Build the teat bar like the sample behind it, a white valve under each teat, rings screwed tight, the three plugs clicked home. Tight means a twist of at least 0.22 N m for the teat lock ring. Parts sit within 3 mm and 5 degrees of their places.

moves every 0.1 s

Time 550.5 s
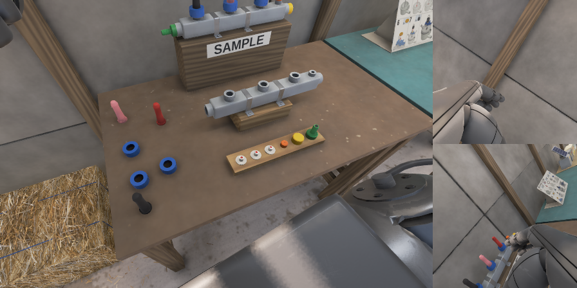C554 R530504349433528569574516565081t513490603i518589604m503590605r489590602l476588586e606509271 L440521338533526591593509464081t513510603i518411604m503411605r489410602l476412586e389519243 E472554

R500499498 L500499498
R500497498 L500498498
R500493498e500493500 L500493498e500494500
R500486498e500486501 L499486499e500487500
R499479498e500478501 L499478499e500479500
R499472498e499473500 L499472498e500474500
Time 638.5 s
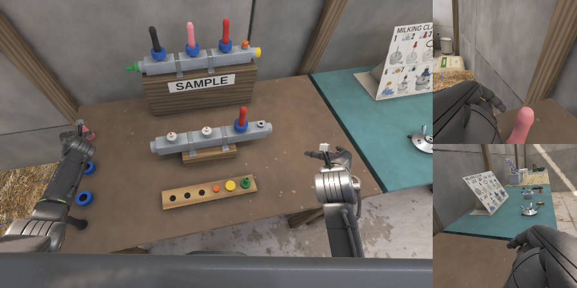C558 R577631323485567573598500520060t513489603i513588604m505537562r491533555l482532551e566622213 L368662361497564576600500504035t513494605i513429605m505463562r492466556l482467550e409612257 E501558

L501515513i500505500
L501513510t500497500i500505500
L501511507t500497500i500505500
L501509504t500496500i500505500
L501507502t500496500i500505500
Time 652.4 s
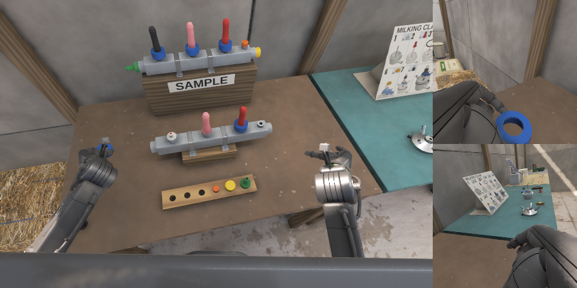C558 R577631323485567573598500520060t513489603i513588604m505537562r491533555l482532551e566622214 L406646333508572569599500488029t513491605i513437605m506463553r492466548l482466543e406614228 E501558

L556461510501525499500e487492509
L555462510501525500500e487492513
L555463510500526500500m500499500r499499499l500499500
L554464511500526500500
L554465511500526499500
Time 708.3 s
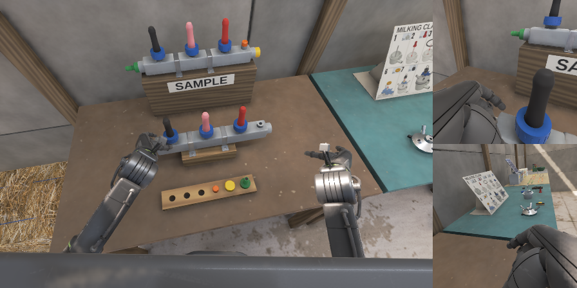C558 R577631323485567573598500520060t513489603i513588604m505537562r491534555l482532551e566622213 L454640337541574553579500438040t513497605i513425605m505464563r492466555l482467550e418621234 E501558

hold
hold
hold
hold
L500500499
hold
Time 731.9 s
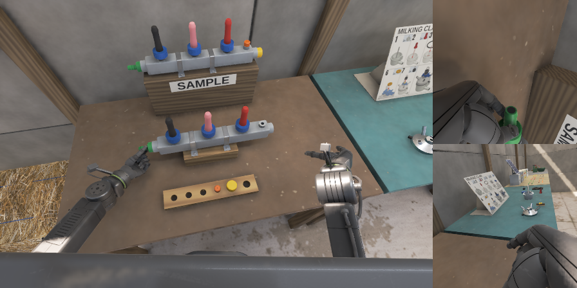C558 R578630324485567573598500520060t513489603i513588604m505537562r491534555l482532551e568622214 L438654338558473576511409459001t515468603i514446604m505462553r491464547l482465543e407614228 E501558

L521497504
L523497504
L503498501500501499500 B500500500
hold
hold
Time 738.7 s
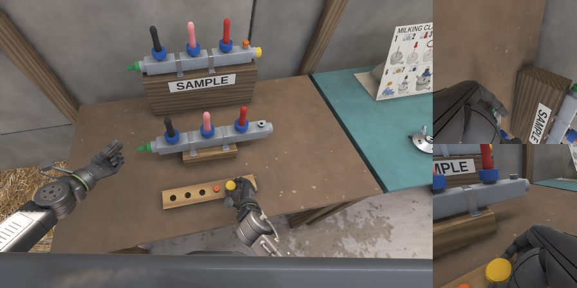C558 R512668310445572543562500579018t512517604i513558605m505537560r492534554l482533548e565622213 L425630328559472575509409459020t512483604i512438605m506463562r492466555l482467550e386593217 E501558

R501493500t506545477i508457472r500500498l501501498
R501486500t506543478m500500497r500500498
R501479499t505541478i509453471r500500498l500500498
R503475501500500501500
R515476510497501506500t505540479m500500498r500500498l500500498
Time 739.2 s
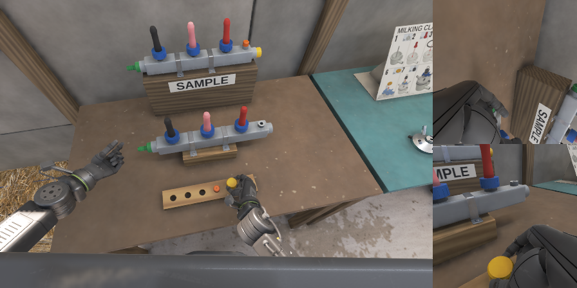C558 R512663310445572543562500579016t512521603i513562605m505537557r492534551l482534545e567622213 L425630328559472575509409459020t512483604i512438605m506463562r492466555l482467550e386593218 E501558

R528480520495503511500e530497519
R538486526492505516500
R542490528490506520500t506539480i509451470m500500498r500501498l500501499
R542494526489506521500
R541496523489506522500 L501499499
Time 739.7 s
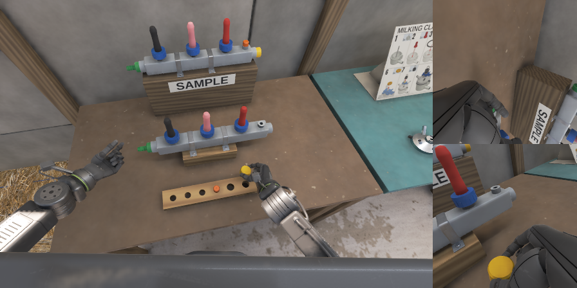C558 R525657319433563539564522573016t512521603i513562605m505537554r492534548l482535544e580620222 L425630327559472575509409459020t512483604i512438605m506463562r492466555l482467550e386593217 E501558

R539497521489506522500m500501499r500501499l500501499
R538498519489507523500e538482521
R537499518489507522500
R536500517489507522500
R534500517489506522500
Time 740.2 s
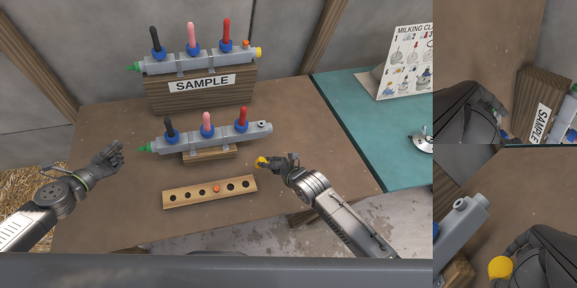C558 R539656328419546537558553562016t512521603i513562605m505538553r492535547l482536543e594613230 L425630327559472575509409459020t512483604i512438605m506463562r492466555l482467550e386593217 E501558

R533501517489506523500
R533501518489507523500
R533501519489507522500
R532501520489507522500
R531501522488507522500
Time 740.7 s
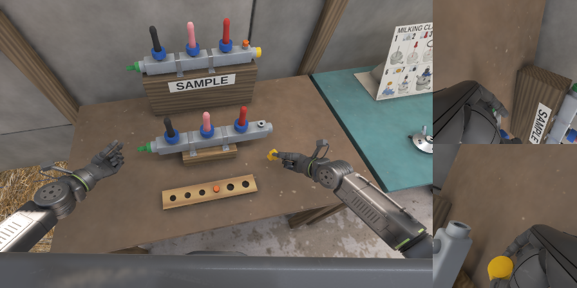C558 R552656336411525539542578547016t512521603i513562605m505538553r492535547l482536543e605604240 L425630327559472575509409459020t512483604i512438605m506463562r492466555l482467550e386593217 E501558

R529501524488507522500
R527501528489507522500
R522500532489507523500
R516500536489507523500
R506499541489507522500
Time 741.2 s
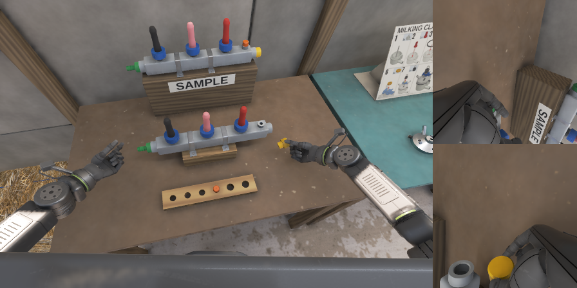C558 R563656348411504546519594529016t512521603i513562605m505538553r492535547l482536543e601605250 L425630327559472575509409459020t512483604i512438605m506463562r492466555l482467550e385593217 E501558

R497499544490506521500t507539480r499501499
R486499537491505518500
R481499526493504513500
R484499514496503508500
R491499505
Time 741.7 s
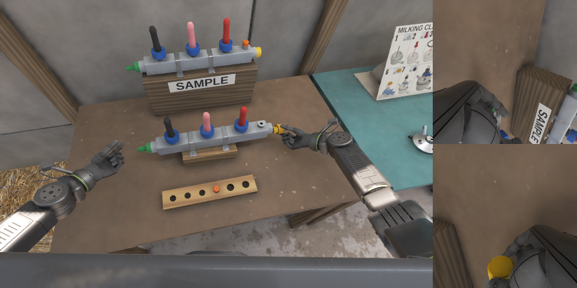C558 R559655361415489552498598518016t513521603i513562605m505538553r491536547l482536543e590608264 L425630327559472575509409459020t512483604i512438605m506463562r492466555l482467550e386593217 E501558

hold
hold
hold
hold
R498498499
R497496499500501499500
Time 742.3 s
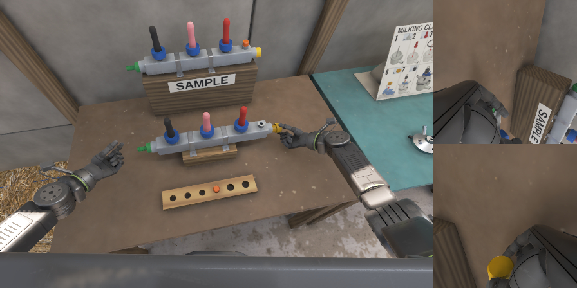C558 R558655362416488553497598517016t513521603i513562605m505538553r491536547l482536543e589608265 L425630327559472575509409459020t512483604i512438605m506463562r492466555l482467550e386593217 E501558

R496495499
R494495499500501500500
R493497498
R493498498
R493499497
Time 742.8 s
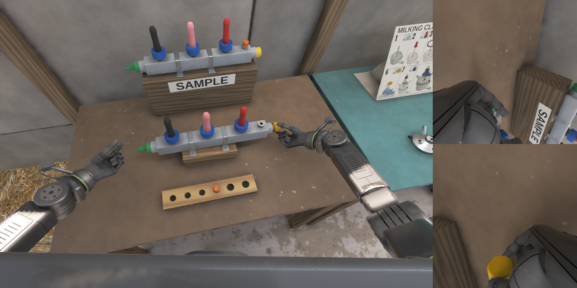C558 R556654362416488554497598517016t513521603i513562605m505538553r491536547l482536543e590608264 L425630327559472575509409459020t512483604i512438605m506463562r492466555l482467550e386593217 E501558

R492499497
R493500498
R493500498
R493500497
R491499497
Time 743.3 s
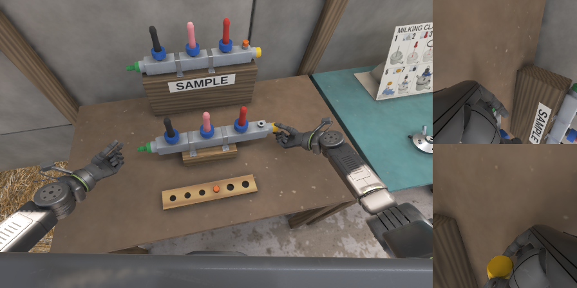C558 R553654362417488554497598517016t514521604i513562604m505538553r491536547l482536543e590609263 L425630327559472575509409459020t512483604i512438605m506463562r492466555l482467550e385593217 E501558

R490499497
R488499497
R486499497
R485499497
R483499496t502541478i508454474
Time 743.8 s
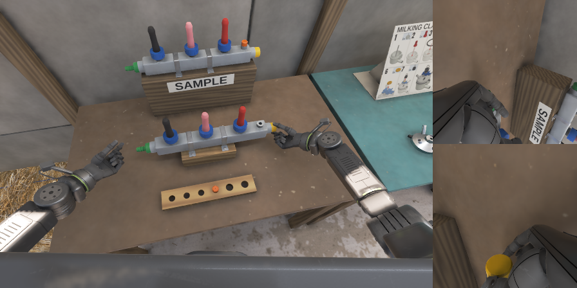C558 R551654361417488554498598517016t517520604i514561604m505538553r491536547l482536543e589609262 L425630327559472575509409459020t512483604i512438605m506463562r492466555l482467550e384593217 E501558

R482499496
R481499497
R479499497
R478499497
R477499497
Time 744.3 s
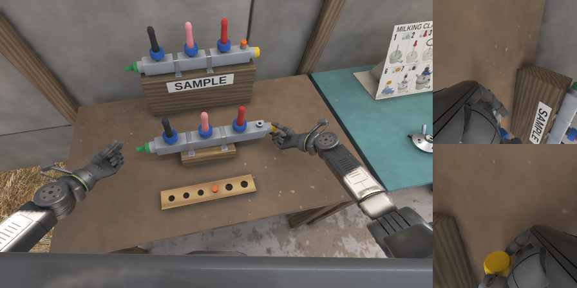C558 R549654361417489555498598518016t522521603i514561604m505538553r491536547l482536543e588609261 L424629327559472575509409459020t512483604i512438605m506463562r492466555l482467550e384593217 E501558

R497498499500500500500
R497498500500499500500
hold
hold
R494499500
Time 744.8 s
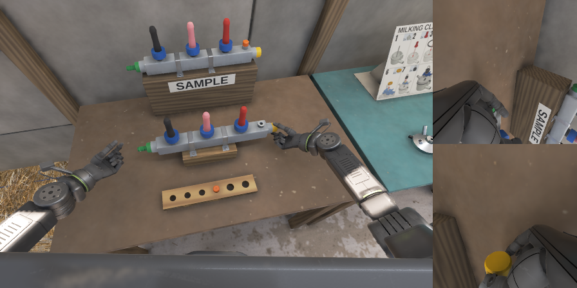C558 R551654361417489555499598518016t521522603i513562604m505538553r491536547l482536543e590609261 L425630327559472575509409459020t512483604i512438605m506463562r492466555l482467550e385593217 E501558

hold
R494500500499498501500
R496500501
R499500502
R501500502499499501500
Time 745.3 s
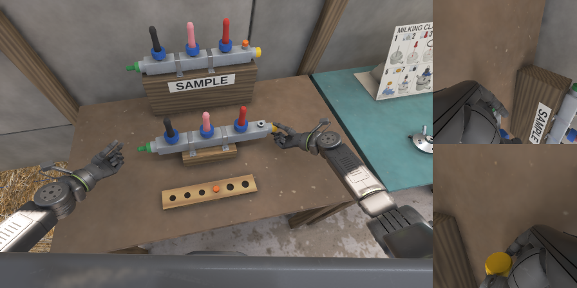C558 R551654361417489554498598518016t519521603i512562604m505538553r491536547l482536543e589609262 L425630327559472575509409459020t512483604i512438605m506463562r492466555l482467550e385593217 E501558

R503500502
hold
hold
hold
hold
Rt501523492i505473492
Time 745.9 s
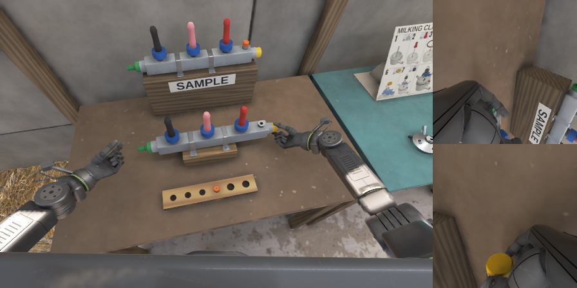C558 R552654362416489554498599517016t518521604i512562604m505538553r491536547l482536543e590609264 L425630328559472575509409459020t512483604i512438605m506463562r492466555l482467550e386593218 E501558

R501500501t501500500i500499500
Rt500499500i499501500
Rt499500499i498502499
Rt500500499i500502500
Rt501499500i500503500
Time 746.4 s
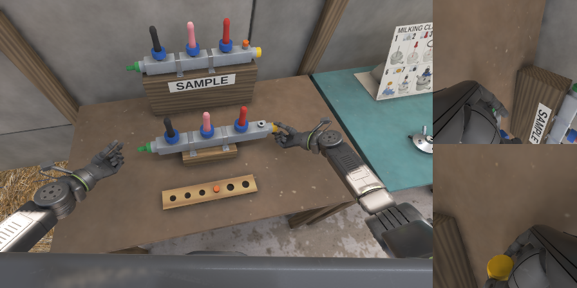C558 R552654362416489554497599517021t517518603i512565604m505538553r491536547l482536543e590609263 L425630327559472575509409459020t512483604i512438605m506463562r492466555l482467550e386593217 E501558

Rt499489500i500509501m500499503r500499503l500498502
R502500498t497486501i501509501m500500505l500499502
R508501494t496490501i501506501m500500505r500498506l500499504
R513502489501500499500t497497500i501501500m500500505r500499503l500499502
R507501479503498495500t498501500i500498500m500499504l501498503
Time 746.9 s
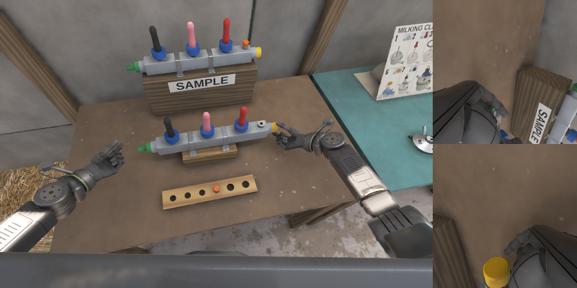C558 R555654360416489554498598517036t514506604i513573605m505537559r491534552l481534546e591609262 L425630327559472575509409459020t512483604i512438605m506463562r492466555l482467550e386593217 E501558

R497500470506496490500m500499504r500500502l501499503
R485499465509494486500l501500503
R478498464511492483500
R475498467511492482500r500500502
R475498470511491481500l500500501
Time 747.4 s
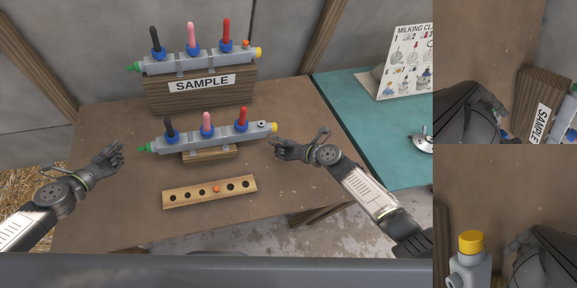C558 R548655347411502545517594530034t513507604i512571605m505536562r491534555l482533549e598608251 L425630327559472575509409459020t512483604i512438605m506463562r492466555l482467550e386593217 E501558

R475498472512491481500
R476497474512491481500
R477497474512491481500
R477496476512491481500
R478497477512491481500
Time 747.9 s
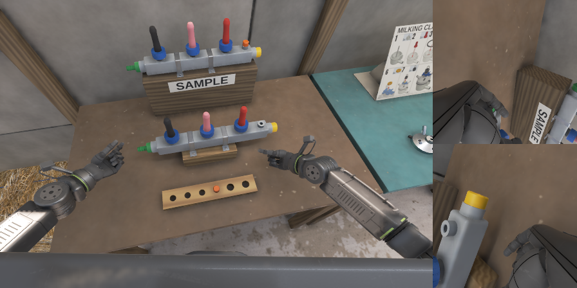C558 R538655336409520536537580548034t513507604i512571605m505536562r491534555l482533550e601607245 L425630327559472575509409459020t512483604i512438605m506463562r492466555l482467550e386593217 E501558

R478497478512491480500e492509483
R478497479513492480500e489511482
R478497478513492480500
R478497478512492480500
R478497478512492480500
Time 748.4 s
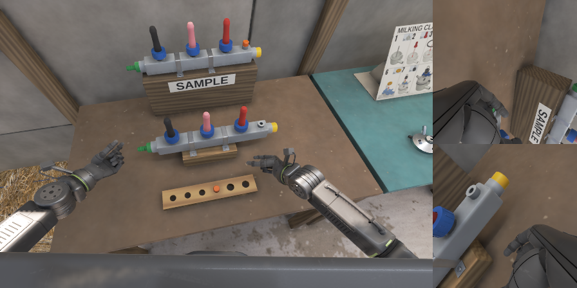C558 R529655327414540530549558565034t513507604i512571605m505536562r491534555l482533550e597611237 L425630327559472575509409459020t512483604i512438605m506463562r492466555l482467550e386593217 E501558

R478497478512492480500
R477497478512492481500
R476497477512492481500
R475498476512492481500
R473498475512492480500
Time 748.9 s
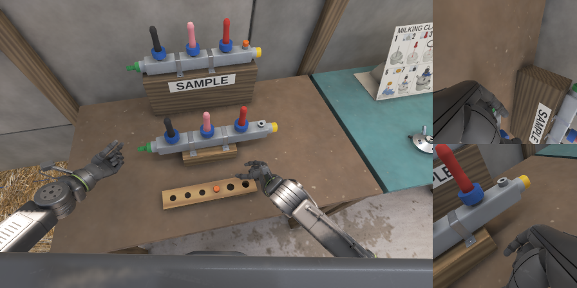C558 R520655318424558529553531579034t513507604i512571605m505536562r491534555l482533550e589616229 L425630327559472575509409459020t512483604i512438605m506463562r492466555l482467550e386593217 E501558

R472498474512492480500e479509482
R469498471511492480500
R468499470511492481500
R470501474510493484500
R474503479508495488500
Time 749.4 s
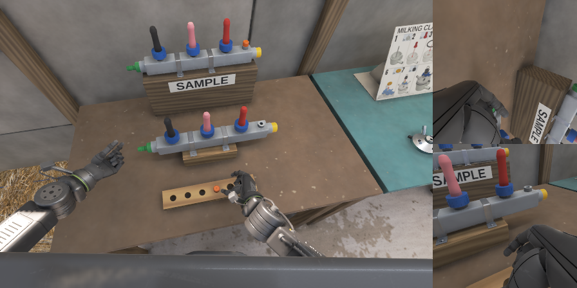C558 R508655307438572531549504587034t513507604i512571605m505536562r491534555l482533550e579620222 L425630327559472575509409459020t512483604i512438605m506463562r492466555l482467550e386593217 E501558

R483503487
R491503492502498497500
hold
hold
hold
hold
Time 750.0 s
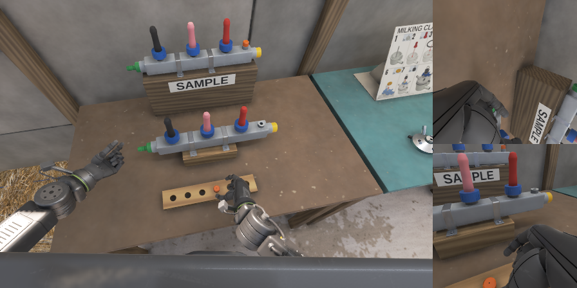C558 R504657304441574532547500588034t513507604i512571605m505536562r491534555l482533550e575621219 L425630327559472575509409459020t512483604i512438605m506463562r492466555l482467550e386593217 E501558

R497507503t500505500i500494500
R493516506
R490523508t500505500i500494500e486506509
R490526508499500500500t499504500i500495500
R492524506t499504500i500495500
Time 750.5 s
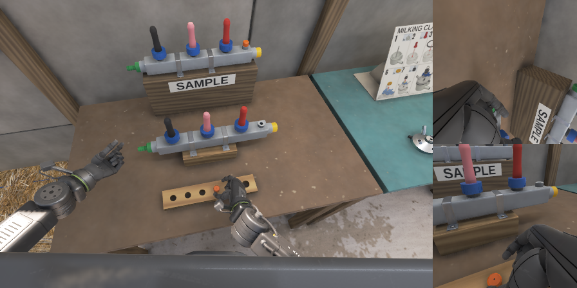C558 R502663307441574532547500588026t513512604i512564605m505536562r491534555l482533550e572622221 L425630327559472575509409459020t512483604i512438605m506463562r492466555l482467550e386593217 E501558

R494520504t500504500i500495500
R497514501t500504500i500496500
R499509500t500504500i500496500
Rt500504500i500496500
Rt500504500i500496500
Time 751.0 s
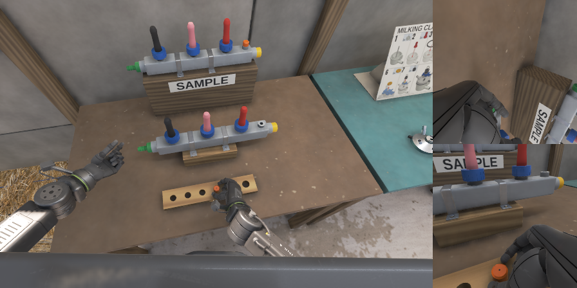C558 R500669308441574531547501588017t512518605i513558605m505536562r491534555l482533550e569623222 L425630327559472575509409459020t512483604i512438605m506463562r492466555l482467550e386593217 E501558

Rt500505500i500496500
Rt500505500i500496500
Rt500505500i500495500
Rt500505500i500495500
Rt501515495i502486495m500500499r500500499l500500499
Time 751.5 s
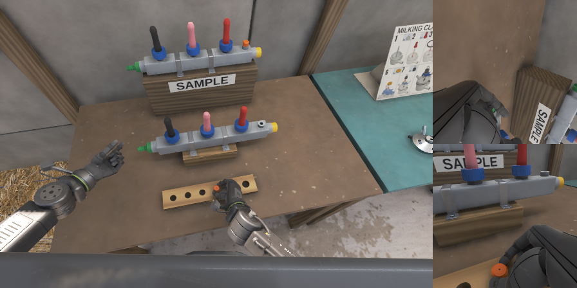C558 R500669308441574531547501588010t513523605i513554606m505536562r491534555l482533550e568623222 L425630327559472575509409459020t512483604i512438605m506463562r492466555l482467550e386593217 E501558

Rt503530487i505472486m500500497r500500497l500500498
Rt506540477i509463475l501500498
Ri508464476m500500497l501501498
R501497499t506539477i508462475m500500497r500500498l501501498
R501492499r500500498
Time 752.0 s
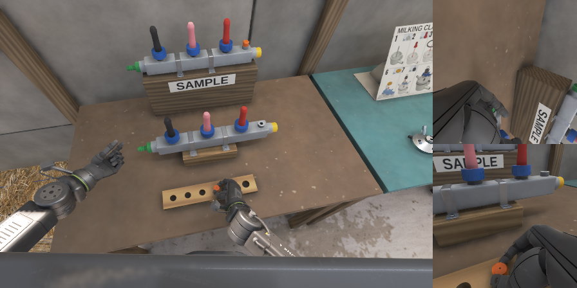C558 R500669308441574531547501588006t513526604i513553605m505536558r491534552l482534547e569623222 L425630327559472575509409459020t512483604i512438605m506463562r492466555l482467550e386593217 E501558

R501486499t505537479m500500497r500500498l500500498
R501481500
R506475505501501500500i509460474m500500497r500500498l500500498e507499505
R514468514500504500500e510499511
R524464525500507500500
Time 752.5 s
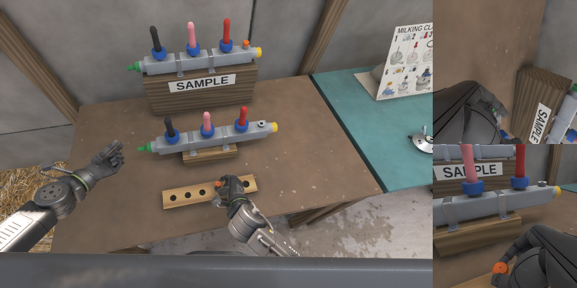C558 R501661309441574532548500588006t513527604i513554605m506536554r491534549l482534545e571623223 L425630328559472575509409459020t512483604i512438605m506463562r492466555l482467550e386593218 E501558

R533464535500509500500m500501499r500501498l500501498
R540466542500511500500
R543468545500513500500
R544471547500514500500e506499529
R543472548501515500500e503499531
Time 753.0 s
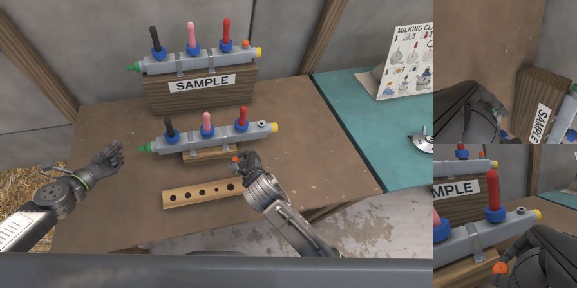C558 R516647326447574540561501579006t513527604i513554605m506537553r492535547l482535543e574622233 L425630327559472575509409459020t512483604i512438605m506463562r492466555l482467550e386593217 E501558

R543474550501515500500m500501499r500501499e501498534
R542476551500515500500e498497537
R539479552500514500500e496496539
R536483552500513500500e495495540
R531489547500510500500
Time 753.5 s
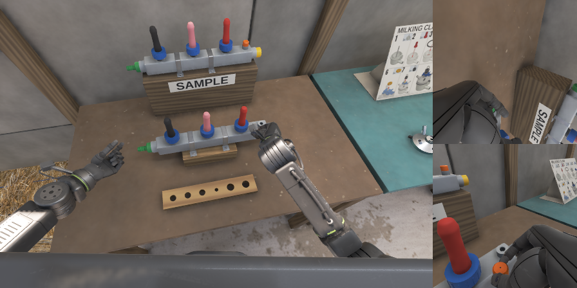C558 R533638348456574550576501565007t513527604i513554605m506538552r492536547l482535543e574621248 L425630327559472575509409459020t512483604i512438605m506463562r492466555l482467550e386593217 E501558

R524497537500507499500
R516501524
R509502512
R504501504501501500500
hold
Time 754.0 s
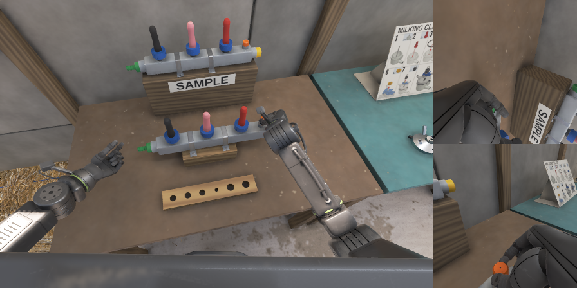C558 R540637358460575553580500561007t513527604i513554605m506538552r492536547l482535543e573620255 L425630327559472575509409459020t512483604i512438605m506463562r492466555l482467550e386593217 E501558

hold
R501500499500501500500
hold
hold
R500499499
R498500498502500499500
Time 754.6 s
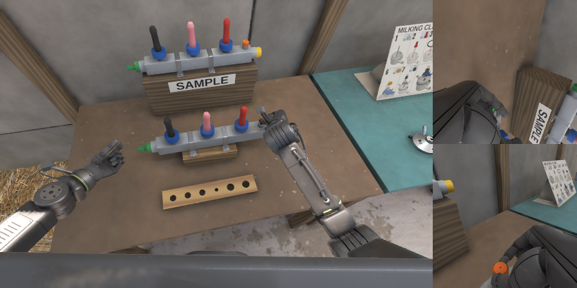C558 R540637359460575553580500560007t513527604i513554605m506538552r492536547l482535543e573620255 L425630327559472575509409459020t512483604i512438605m506463562r492466555l482467550e386593217 E501558

R497502497504499499500
R497504497
R499506498502500499500
R500507499
R500507499
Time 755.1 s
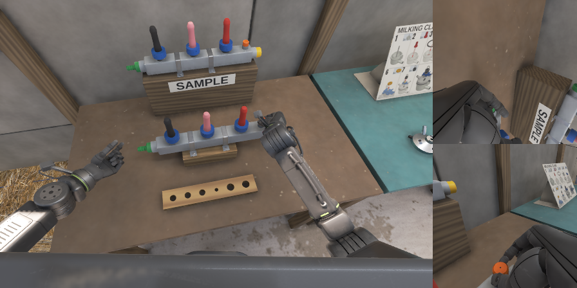C558 R539639358461573556580497560007t513527604i513554605m506538552r492536547l482535543e572620253 L425630327559472575509409459020t512483604i512438605m506463562r492466555l482467550e386593217 E501558

R501507499
R501507498
R500508498
R500507498
R500508498
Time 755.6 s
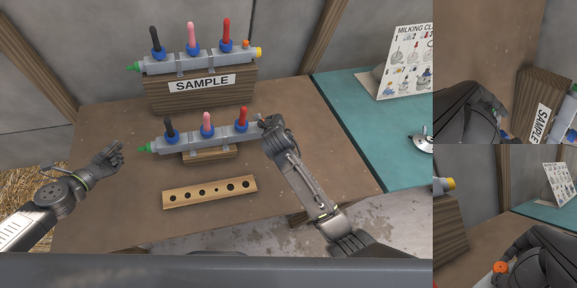C558 R539642358461573556580497560006t513528603i513555605m506538552r492536547l482535543e571621253 L425630327559472575509409459020t512483604i512438605m506463562r492466555l482467550e386593217 E501558

R500510499t504534481i509458473r500501500
R501512499
R501513499
R500515499t503535479i508459475
R500517500
